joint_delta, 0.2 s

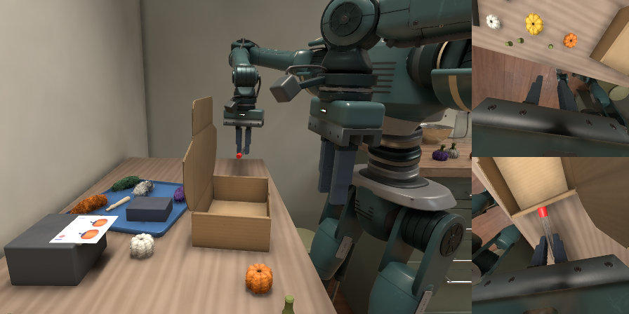R joints 110 58 -121 134 -91 74 18, 321 -215 142, -1 -1 -100, 82 -57 0, 12. L joints 108 62 -107 121 -83 84 -138, 384 247 198, 0 -1 -100, -28 -96 1, 30. Torso joints 470. Base. Camera 641 535 337, -36 -90 -26, -93 36 2

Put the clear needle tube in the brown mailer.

R460382520474486466560496 L500500500500500499500500 B500500500
